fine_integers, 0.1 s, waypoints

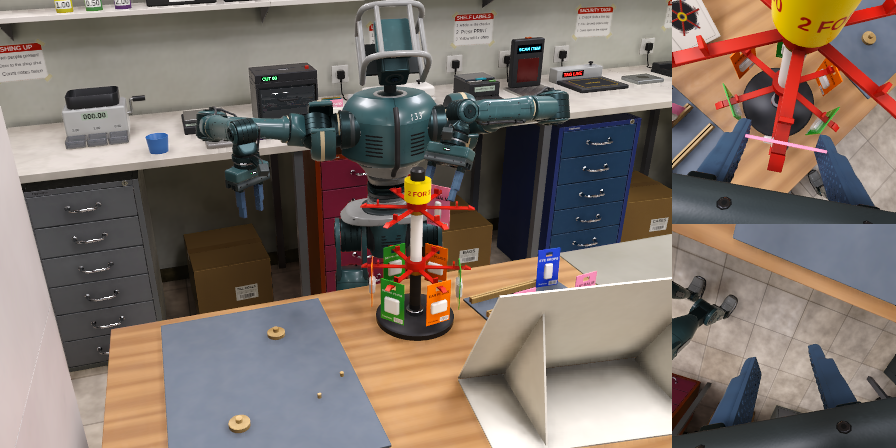R 379 -422 248, -1 1 -100, 70 -72 -1, 46. L 488 43 304, 39 -34 -86, -68 -74 -1, 62. Base. Camera 1918 -321 907, -90 7 -42, 9 100 -3
37882,-42235,24798,-29008,-11812,79,4632,48769,4273,30358,26625,-10419,7480,6170,0,0,0

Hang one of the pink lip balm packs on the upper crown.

37837,-42196,24841,-29006,-11812,77,4700,48253,3459,30369,27240,-9208,7750,5993,-5,-29,2
